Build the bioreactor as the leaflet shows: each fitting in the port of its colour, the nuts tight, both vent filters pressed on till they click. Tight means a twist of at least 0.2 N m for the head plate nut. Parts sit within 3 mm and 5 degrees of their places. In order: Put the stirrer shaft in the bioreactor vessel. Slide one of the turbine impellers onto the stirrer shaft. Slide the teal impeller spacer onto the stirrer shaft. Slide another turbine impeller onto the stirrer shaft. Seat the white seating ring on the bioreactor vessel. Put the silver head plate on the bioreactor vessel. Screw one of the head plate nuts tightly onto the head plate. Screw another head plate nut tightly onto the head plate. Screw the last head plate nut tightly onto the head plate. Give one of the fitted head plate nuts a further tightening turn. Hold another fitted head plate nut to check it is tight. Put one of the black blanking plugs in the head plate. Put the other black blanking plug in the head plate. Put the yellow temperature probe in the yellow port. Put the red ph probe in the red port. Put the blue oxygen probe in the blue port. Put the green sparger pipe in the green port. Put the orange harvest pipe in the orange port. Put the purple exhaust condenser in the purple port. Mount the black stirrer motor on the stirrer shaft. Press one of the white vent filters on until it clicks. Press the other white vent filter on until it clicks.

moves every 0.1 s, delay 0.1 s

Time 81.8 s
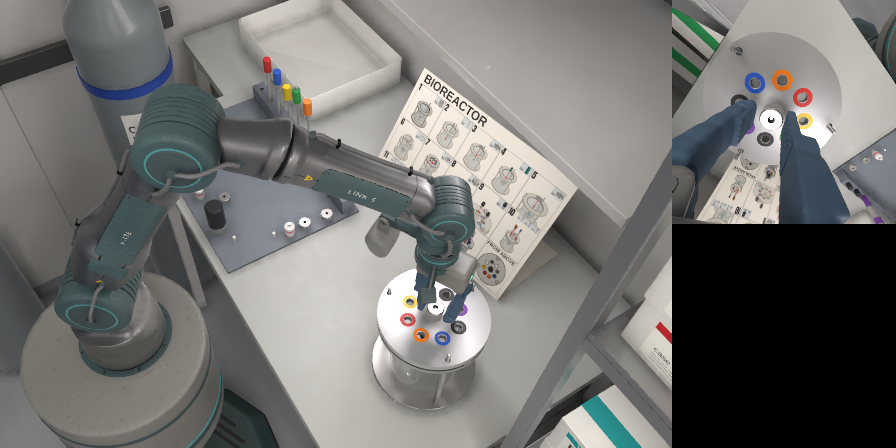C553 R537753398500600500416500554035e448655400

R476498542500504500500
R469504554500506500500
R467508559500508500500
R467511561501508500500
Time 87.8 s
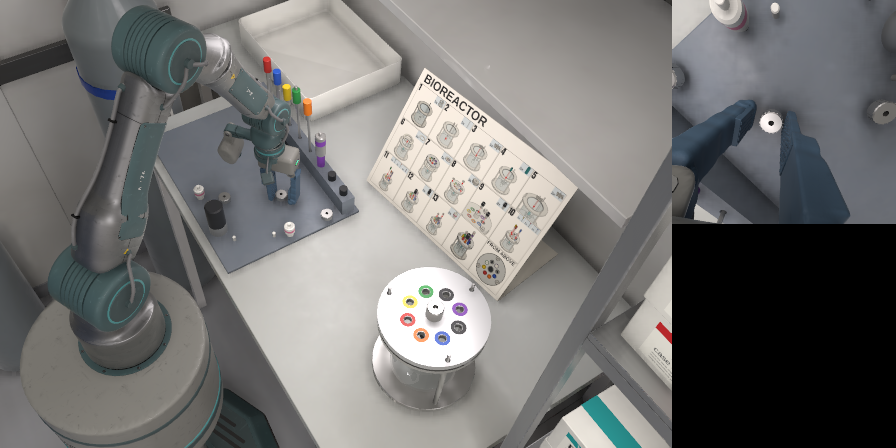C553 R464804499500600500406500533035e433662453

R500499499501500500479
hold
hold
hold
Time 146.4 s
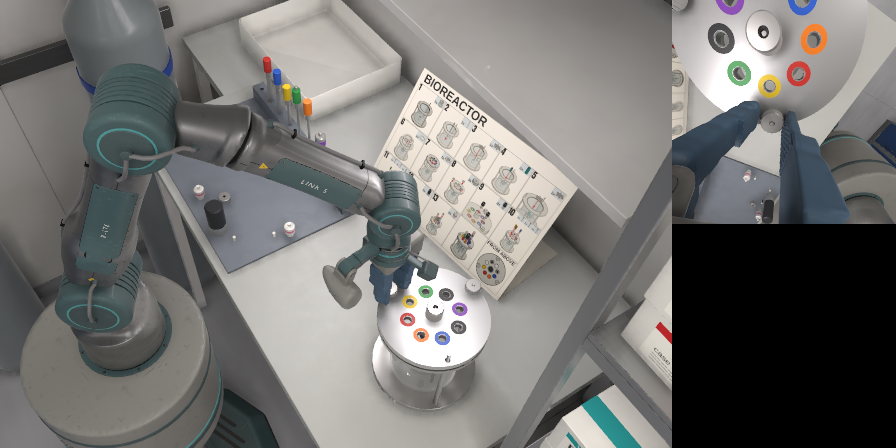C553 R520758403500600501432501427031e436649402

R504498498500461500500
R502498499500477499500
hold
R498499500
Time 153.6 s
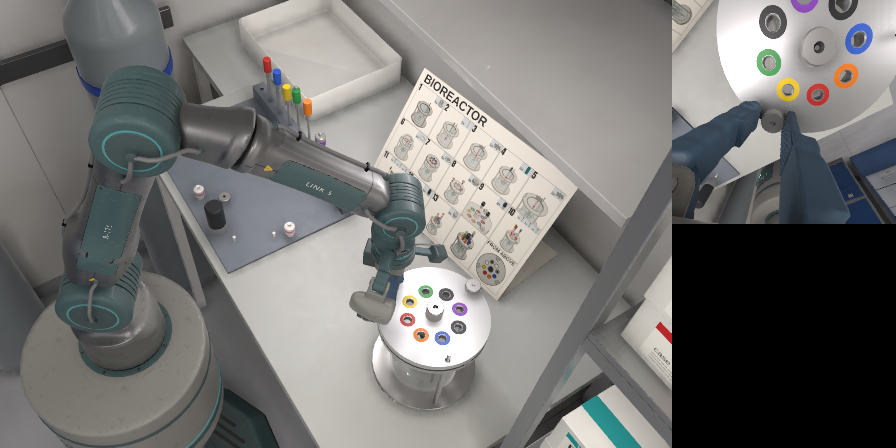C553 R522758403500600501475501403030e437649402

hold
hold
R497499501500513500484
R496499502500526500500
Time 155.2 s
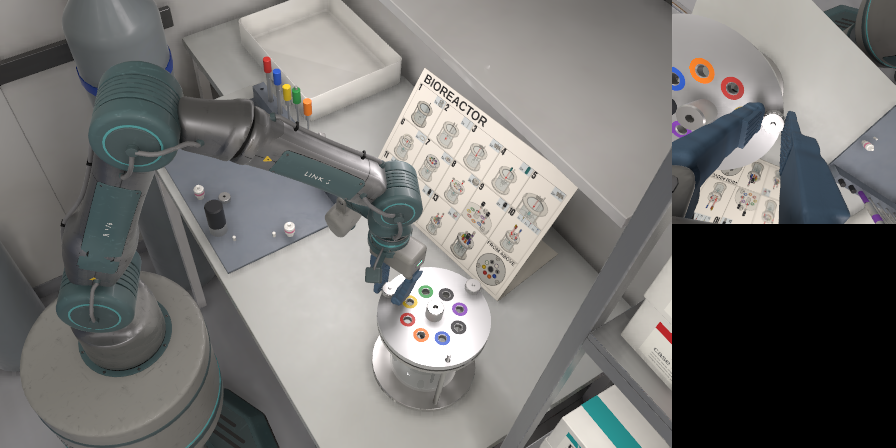C553 R520758408499600500430500572025e436649404

R505498502500559499500
R506498501500559499500
R505498499499560499500
R505498498499560499500
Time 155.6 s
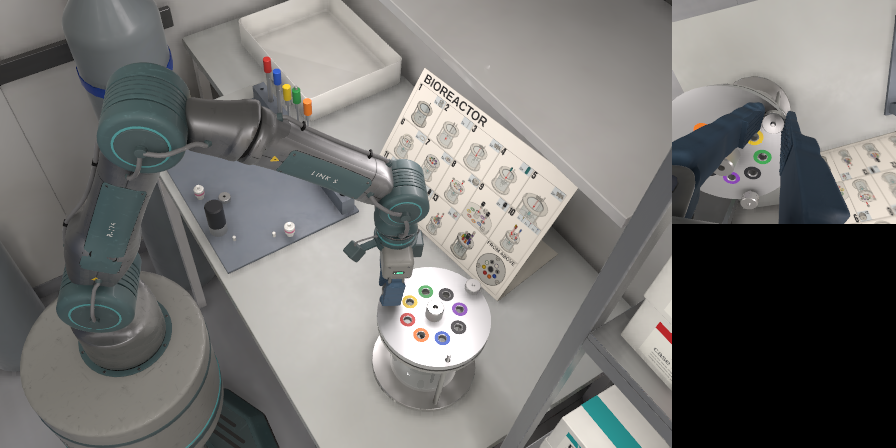C553 R522758409499600501506499600025e438650404

R504498496499560499500
R504498495499560499500
R502498494499560500500
R501498494500558500500
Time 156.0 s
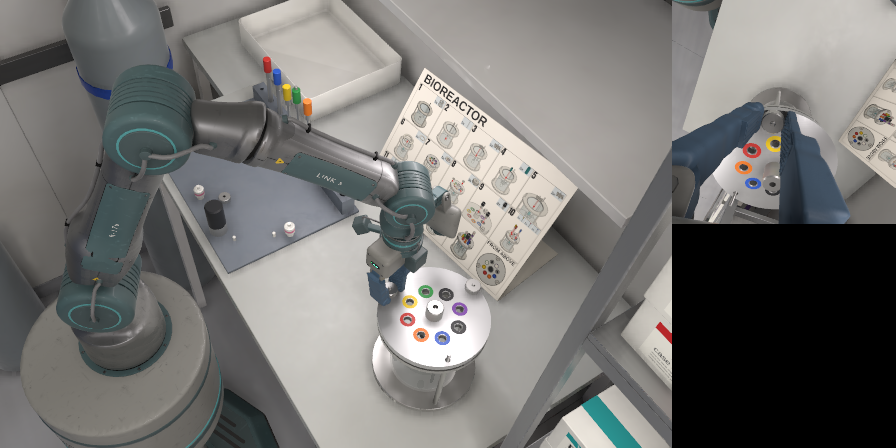C553 R525758408500600501578499562026e440651404

R500498495499544500500
R498499500500500500500
R497499502
hold
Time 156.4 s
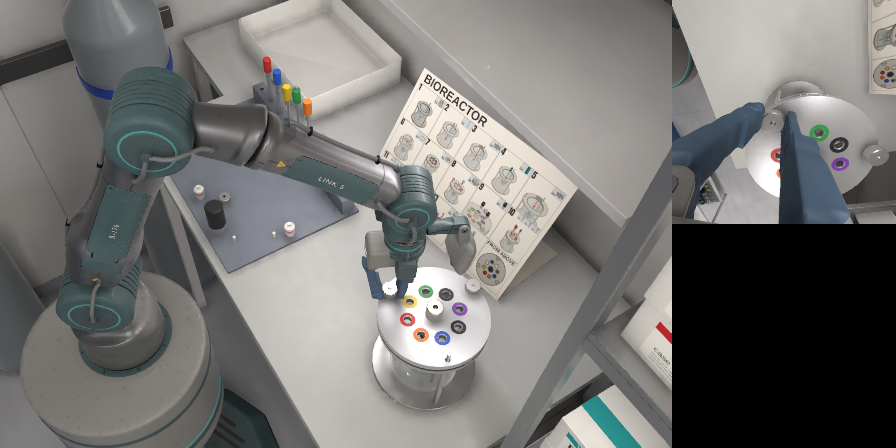C553 R526758407500600501599500516025e440651403

hold
hold
R499499500500501501500
R499499499500506501500
R499499499500511501500
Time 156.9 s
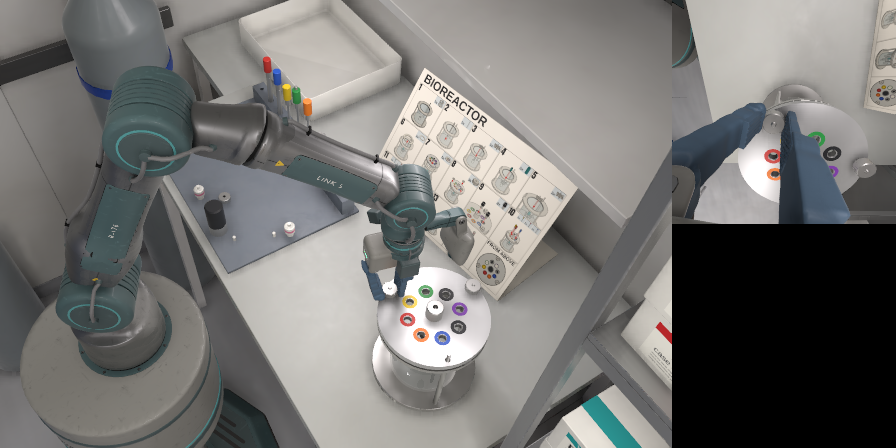C553 R525758407500600501597499526024e440651403

R499499498500514500500
R499499498500516500500
R498499498500516500500
R498499498500515500500
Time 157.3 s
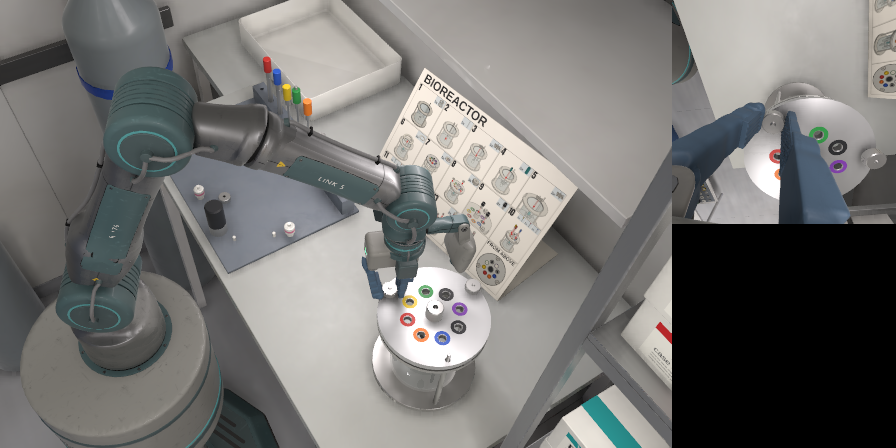C553 R526758407500600501599500510025e440651403

hold
R498499498500504500500
hold
hold
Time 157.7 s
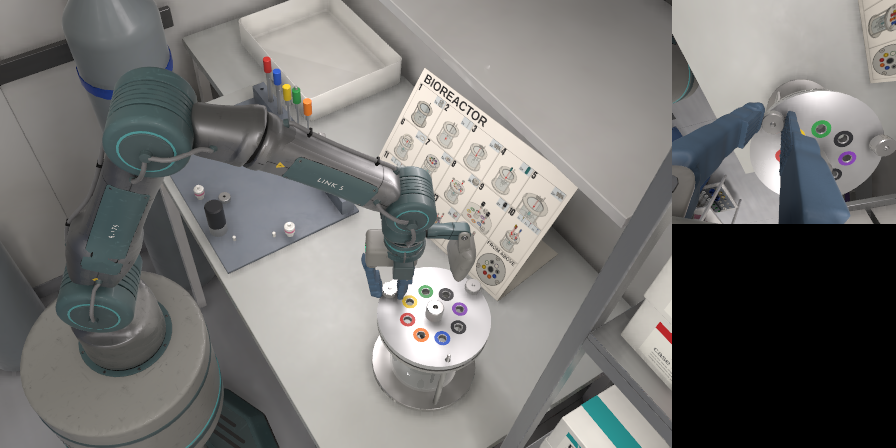C553 R526758406501600502600499497026e440651403

R498499499499501501510
hold
hold
hold
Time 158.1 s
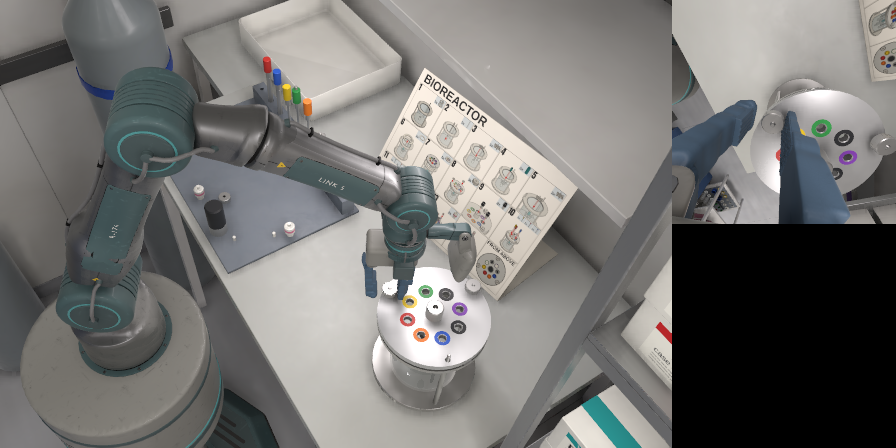C553 R526758406500600501600500496036e440651403

R498493500
R498484500
R494479504500499500500
R486481511500497500500
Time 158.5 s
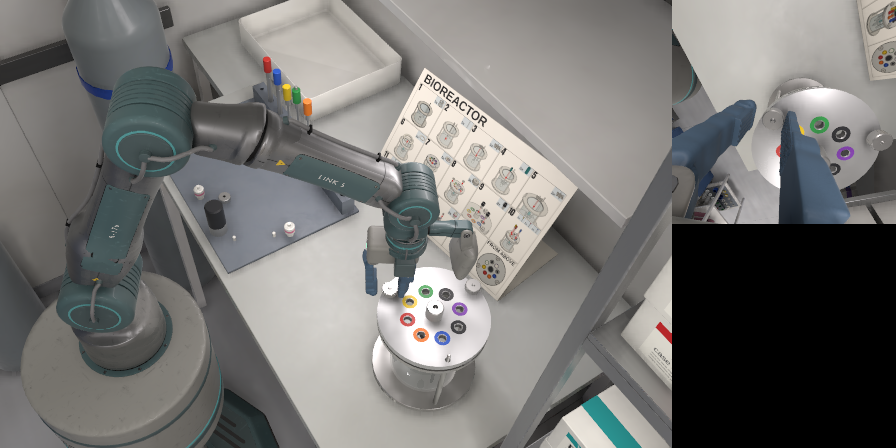C553 R526755406500600501600500496036e440651403

R476491523500490500500
R463503534500479500500
R454513543500469500500
R450519546501463500500
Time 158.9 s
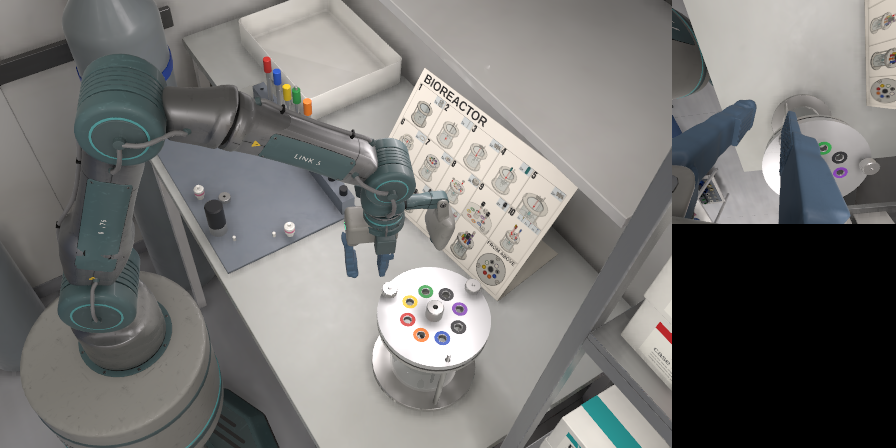C553 R515753417500600500599500516036e431647405

R450522547501460501500
R450523547501459501500
R450524548501459501500
R449524548501459501500
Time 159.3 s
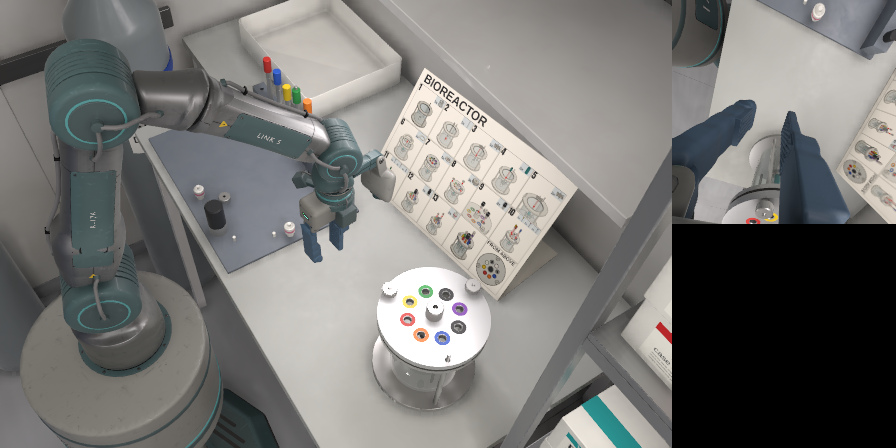C553 R496762436500600500576500565036e422645409

R450525548501460501500
R451525548501460500500
R451525548501459501500
R450525547501459501500
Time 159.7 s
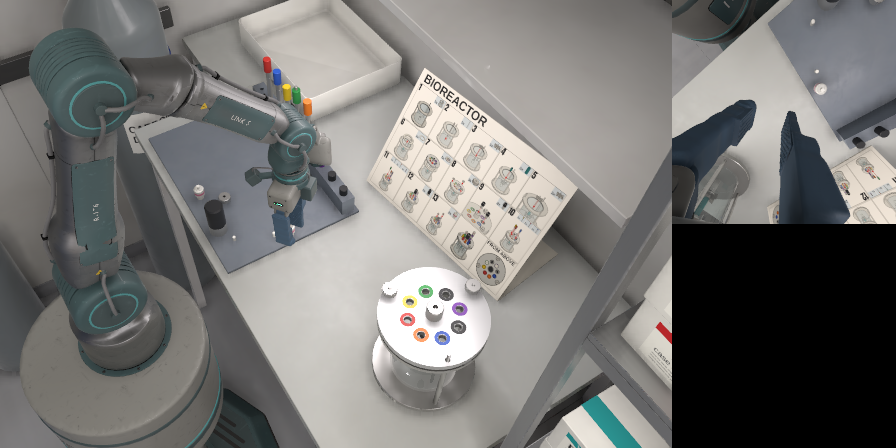C553 R476773456500600499529501596036e418645414

R451526547501459501500
R451525548501459501500
R450525548501459501500
R450525548502460501500
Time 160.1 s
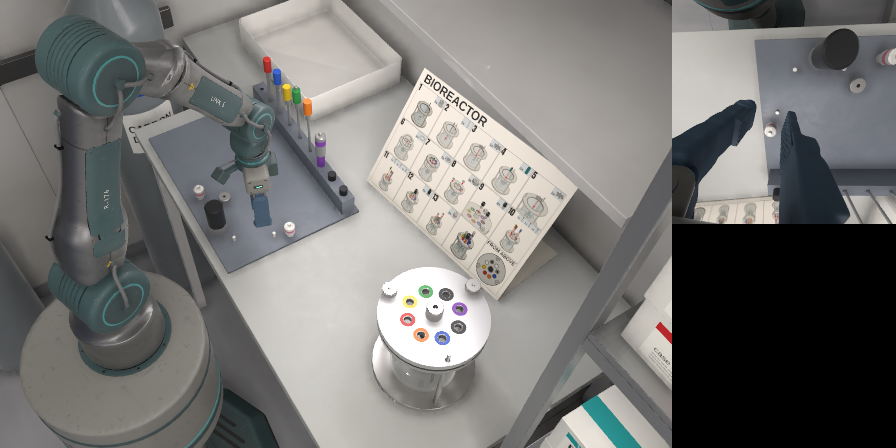C553 R457783475500600498472502596036e418647425

R452524546502463501500
R455522544501468501500
R462518536501477501500
R473513526501488502500
